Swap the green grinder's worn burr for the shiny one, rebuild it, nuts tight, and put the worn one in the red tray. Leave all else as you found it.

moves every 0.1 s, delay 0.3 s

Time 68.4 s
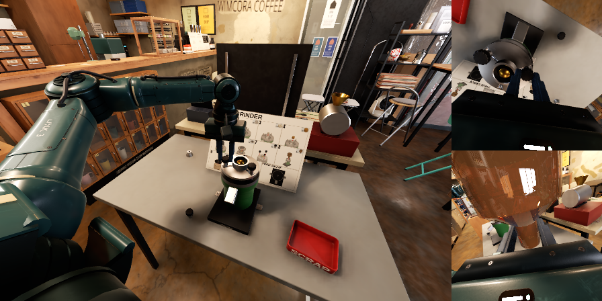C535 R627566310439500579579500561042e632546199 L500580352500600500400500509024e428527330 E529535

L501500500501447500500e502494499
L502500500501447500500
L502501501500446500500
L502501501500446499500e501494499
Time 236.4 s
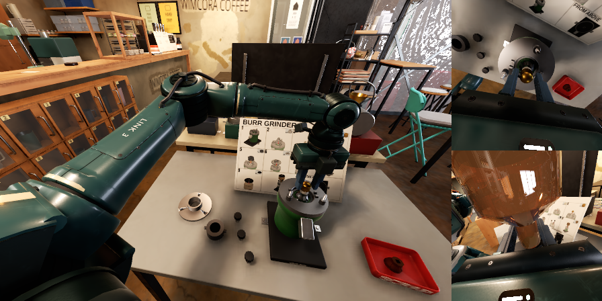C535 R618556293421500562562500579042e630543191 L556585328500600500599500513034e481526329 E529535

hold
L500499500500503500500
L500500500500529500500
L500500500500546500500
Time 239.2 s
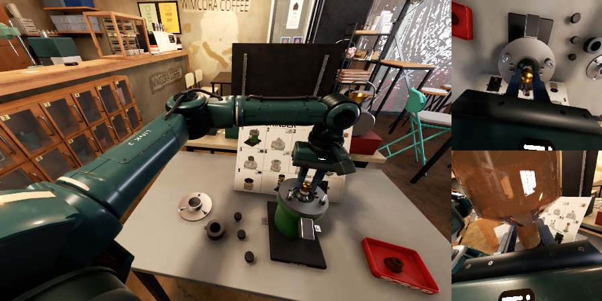C535 R618556293421500562562500579042e631543191 L556585328500600500406500534024e481535331 E529535

L500499500500531500500e500499500
L500499501500511500500
hold
hold
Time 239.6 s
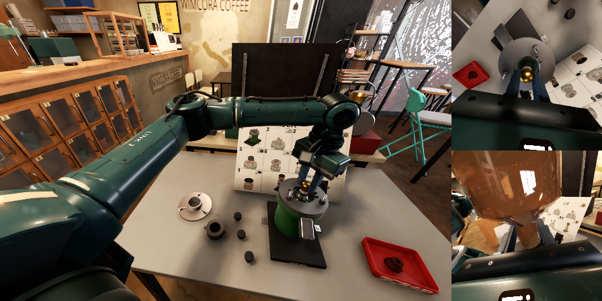C535 R618556293421500562562500579042e630543191 L556585328500600500458500591024e481536331 E529535

L500499501500476500510
L500499500500453500509
L500500500500446500500e500495499
L500501500500446500500
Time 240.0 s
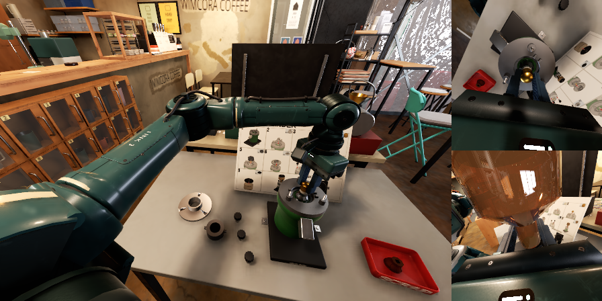C535 R618556293421500562562500579042e630543191 L556585328500600500468500595024e481536331 E529535

L500500499500445500500
L500500499500445500500e499497500
L500500500500446500500
L500499500500446500500e500494499
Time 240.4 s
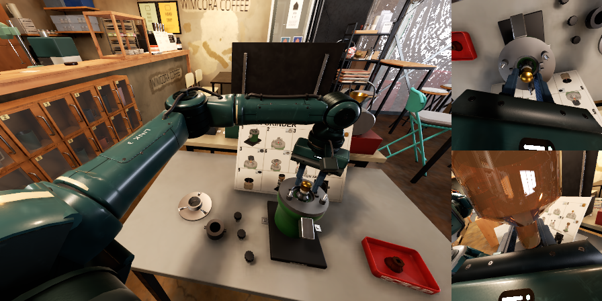C535 R618555293421500562562500579042e630543190 L556585328500600500411500546033e481534330 E529535

L500500500499445500500
L500500500500445500500
L500500500500446500500e499497500
L500500500500446500500
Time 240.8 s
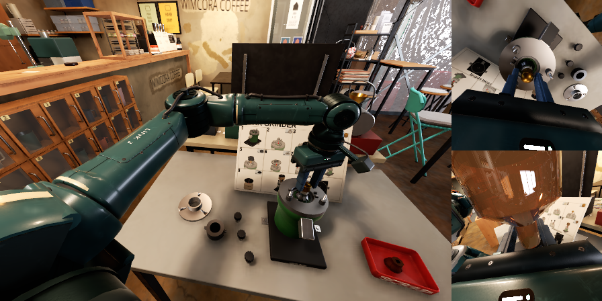C535 R618556293421500562562500579042e630543190 L556585328500600500406500465033e481533330 E529535

L499500500500445500500e500493499
L500500500500445500500
L500499499499446500500
L500500500499446500500e500495499
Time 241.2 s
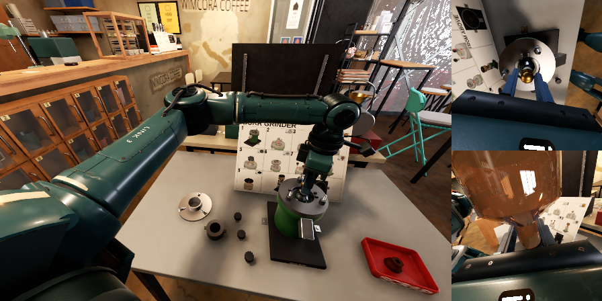C535 R618556293421500562562500579042e630543191 L556585328500600500462500407033e481532330 E529535

L499500500500445500500
L500500500500445500500
L500500500500446500500e500495499
L500500500500446500500
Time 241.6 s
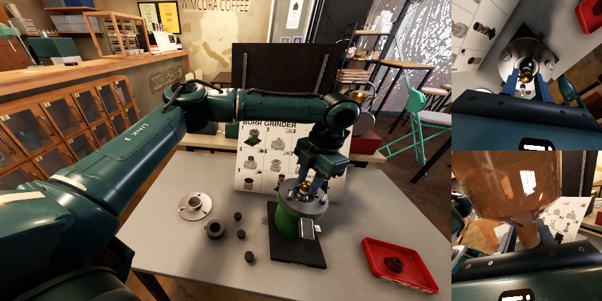C535 R618556293421500562562500579042e630543190 L556585328500600500543500410033e481529330 E529535

L500499499500446500500e500492498
L500500500500445500500
L499500500500445500500
L500500500500446500500e500493498
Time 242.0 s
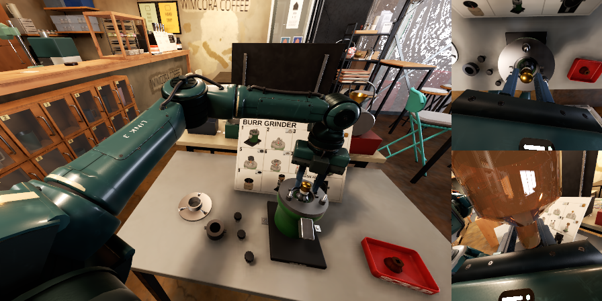C535 R618556293421500562562500579042e630543191 L556585328500600500596500471033e481527329 E529535

L500500500500446500500
L500500500500450500482
hold
L500500500500503500500e500497499
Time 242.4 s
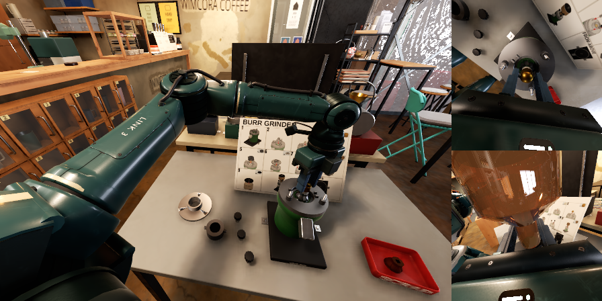C535 R618556293421500562562500579042e630543190 L556585328500600500586500552033e481524328 E529535

L500500500500529500500e500500500
L500500500500546499500
L500499500500552499500
L500499500500553500500
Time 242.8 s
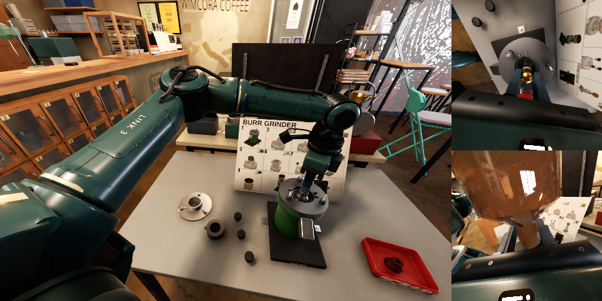C535 R618556293421500562562500579042e631543191 L556585328500600500559500580024e481523328 E529535

L500499500500554500500e501505501
L500499500500554500500
L501499500500553500500
L501499500500553500500e500505501
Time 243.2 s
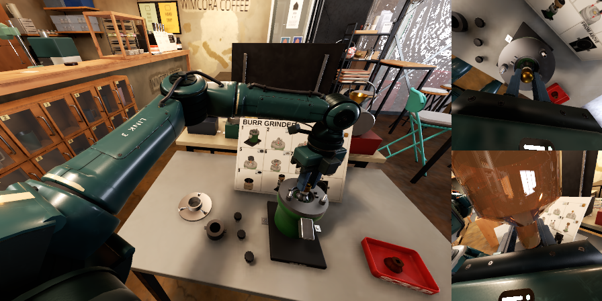C535 R618556293421500562562500579042e630543190 L556585328500600500598500519024e481526329 E529535

L501499500500554500500
L500499500500554500500
L500499500500553499500e500503501
L501499500500553499500
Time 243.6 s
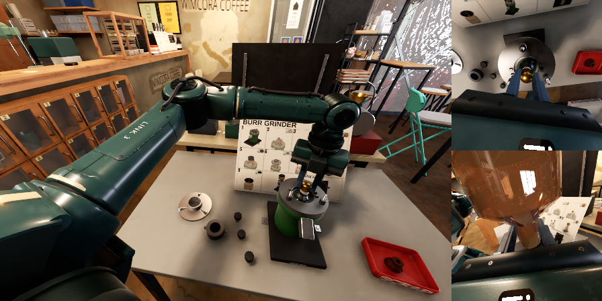C535 R618556293421500562562500579042e631543190 L556585328500600500581500441024e481529330 E529535

L501499500500554500500
L501499500500554500500e500503500
L501499500500553499500
L501499500500553499500
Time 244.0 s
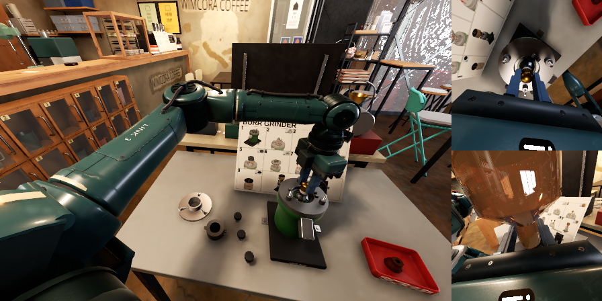C535 R618556293421500562562500579042e630543191 L556585328500600500512500401024e481531330 E529535

L501499501500554499500e499503501
L501499501500554500500
L501499501500553500500
L501499501500553499500e501501500
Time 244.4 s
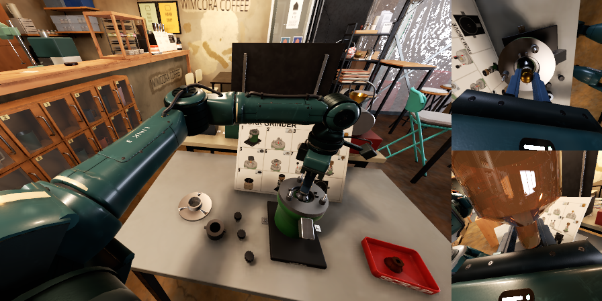C535 R618556293421500562562500579042e631543190 L556585328500600500436500423024e481533330 E529535

L501499501500553499500
L501499501501554499500
L501499501501554499500
L501499501500553499500e500500500
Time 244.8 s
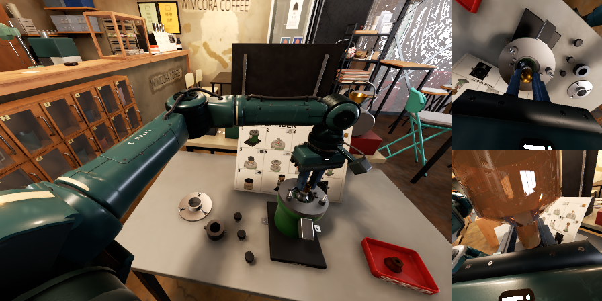C535 R618556293421500562562500579042e631543191 L556585328499600499400499494024e481534330 E529535

L501499501500553499500
L501499501500550499500
L501499501500531499500
L501499501500511499500
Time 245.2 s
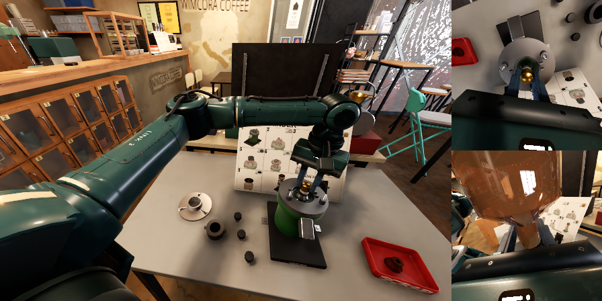C535 R618556293421500562562500579042e631543191 L556585328499600500427500568024e481535331 E529535

hold
hold
L500500500500500500500
hold
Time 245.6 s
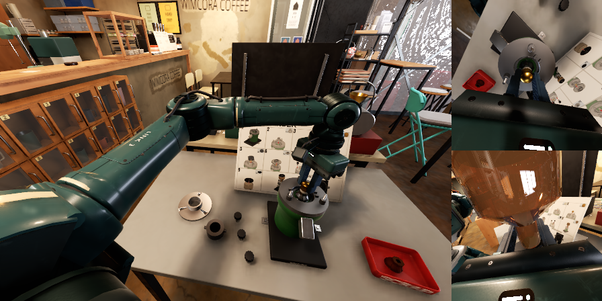C535 R618555293421500562562500579042e631543190 L556585328499600500468500595024e481536331 E529535

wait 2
L500500500500476499510
L501499501500452499509
L501500501500445500500e501495499
L500500500500446500500
L499500499500446500500
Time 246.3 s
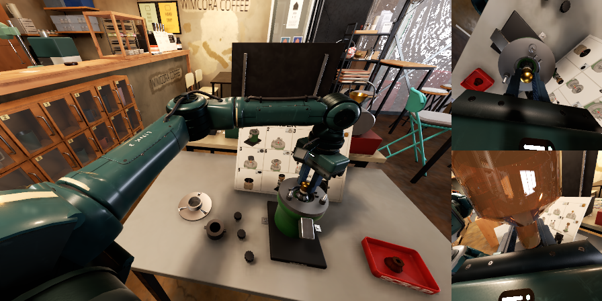C535 R618555293421500562562500579042e630543190 L556585328500600500455500589026e481536331 E529535

L499500500500445500500
L500500500499445500500e502495499
L500499499499446500500
L500499499500446500500
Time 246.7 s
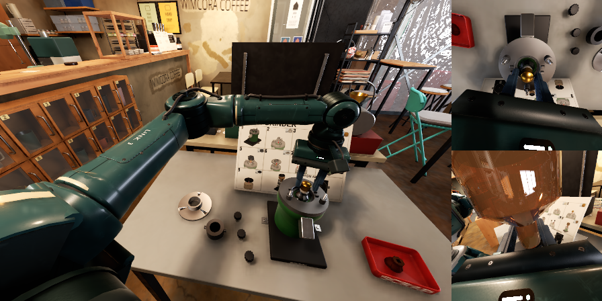C535 R618555293421500562562500579042e630543190 L556585328500600500404500527033e481535331 E529535

L500500500500445501500
L500500500500445501500e501495499
L500500500500446500500
L500500500500446500500e499493499
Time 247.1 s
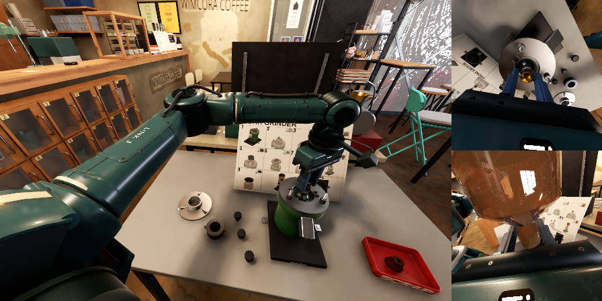C535 R618555293421500562562500579042e630543190 L556584328500600500415500447033e481533330 E529535

L499501500500445500500
L500499500500445500500
L500499500500445500500
L500500500500446500500e500494499
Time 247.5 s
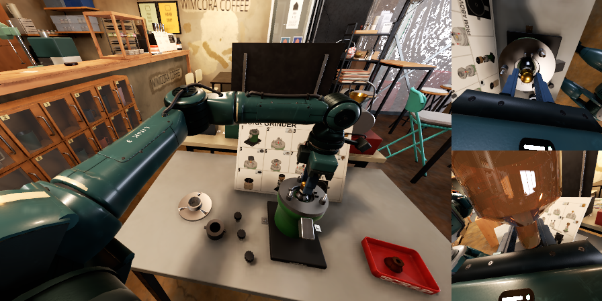C535 R618555293421500562562500579042e631543190 L556585328500600500483500402033e481532330 E529535

L500500500500446500500
L500500500500445500500
L500500500500445500500e498495499
L500500500500446499500
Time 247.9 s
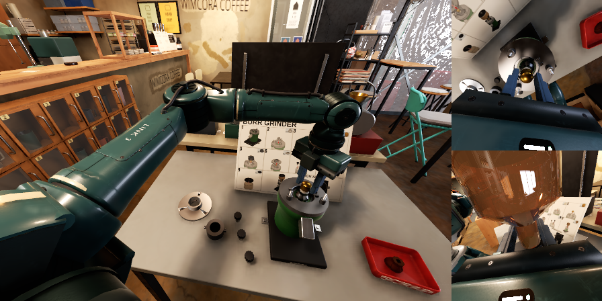C535 R618555293421500562562500579042e630543190 L556585328500600500561500421033e481530330 E529535

L500500500500446500500e500492498
L499500500499445500500
L500500500500445500500
L500500500500446500500e500493498
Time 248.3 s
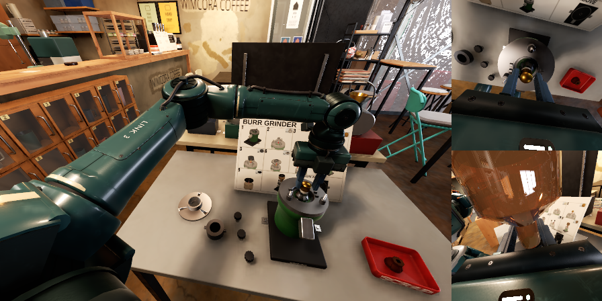C535 R618556293421500562562500579042e630543190 L556585328500600500600500492033e481528329 E529535

L500499500500450500482
L500500499500474500500
L500500500500503500500
L500500500500529500500
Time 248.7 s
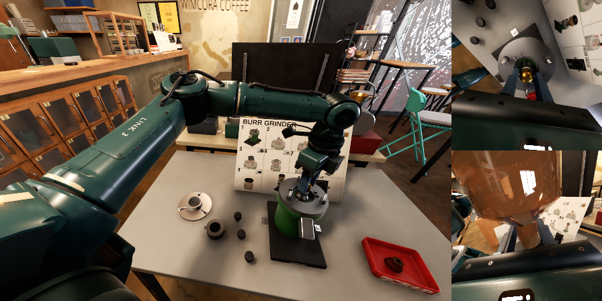C535 R618555293421500562562500579042e630543190 L556585328500600500573500569033e481525328 E529535

L500500500500545500500e499503501
L500500500500552500500
L500500500500553499500
L500500501500553499500
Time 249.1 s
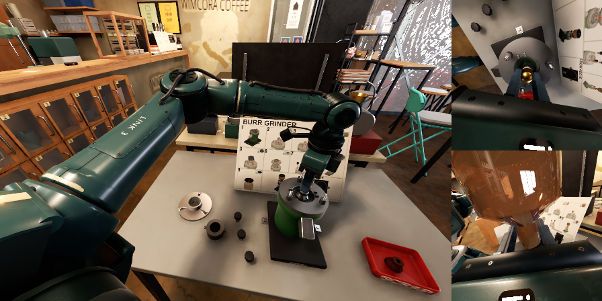C535 R618555293421500562562500579042e630543190 L556585328500600500570500571023e481525329 E529535

L501500501500553500500e500505501
L501500501500553500500
L501500501500553499500
L501500501500553499500e499504501
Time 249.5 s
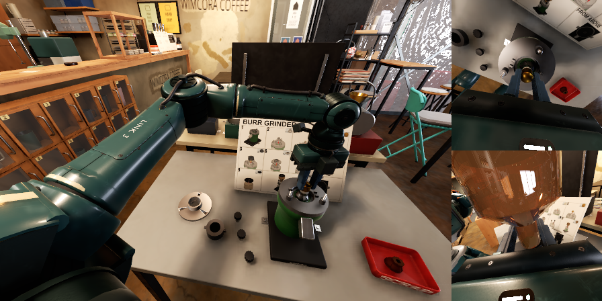C535 R618555293421500562562500579042e630543190 L556585328500600500600500500023e481528329 E529535

L501500501500553499500
L501500501500552499500
L501500501500552499500e500504501
L501500501500553499500
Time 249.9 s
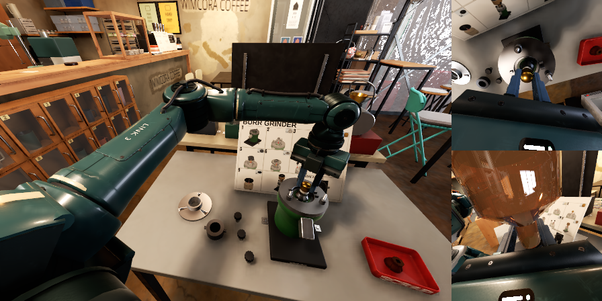C535 R618556293421500562562500579042e631543191 L556585328499600500569500427023e481530330 E529535

L501500500500553499500
L501500500500553500500e500502500
L501500500500553500500
L501500500500553500500
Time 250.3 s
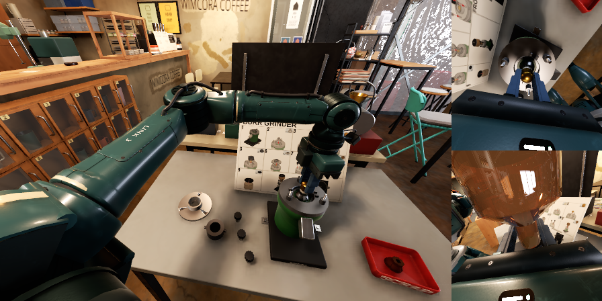C535 R618555293421500562562500579042e631543191 L556585328500600500495500400023e481532330 E529535

L501500500500551500500
L501500500500539500500e499500500
L501500500500526500500
L501500500500521500500
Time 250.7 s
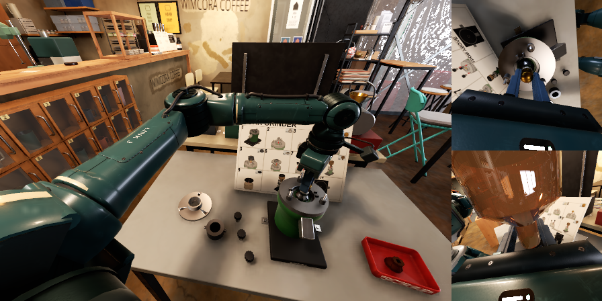C535 R618555293421500562562500579042e631543190 L556585328500600500425500434023e481534330 E529535

L501500500500520500500
L501500500500520500500
L501500500500519500500
L501500500500515500500
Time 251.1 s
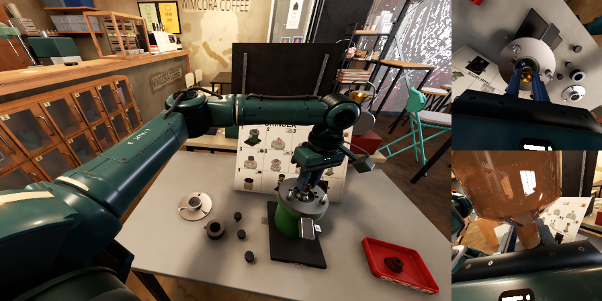C535 R618556293421500562562500579042e631543191 L556585328500600500403500476023e481534331 E529535

L500500500500498500500
hold
hold
hold
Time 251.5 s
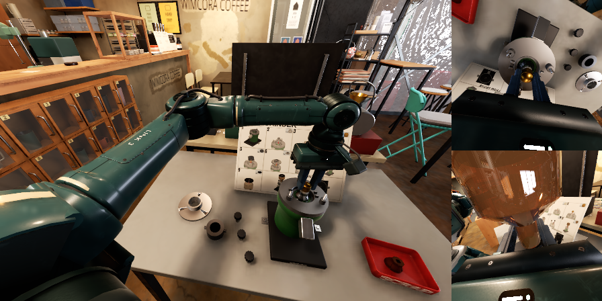C535 R618556293421500562562500579042e631543191 L556585328500600500400500502023e481535331 E529535

hold
L500500500500506500500
L500500500500513500500
L500500500500516500500
L500500500500516500500
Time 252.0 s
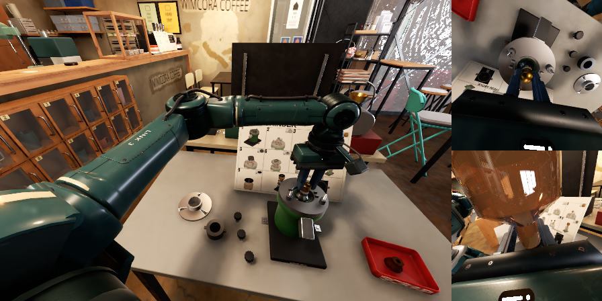C535 R618556293421500562562500579042e630543190 L556585328500600500400500496023e481535331 E529535

L500500500500516500500
L500500500500514500500
L500500500500509500500
hold
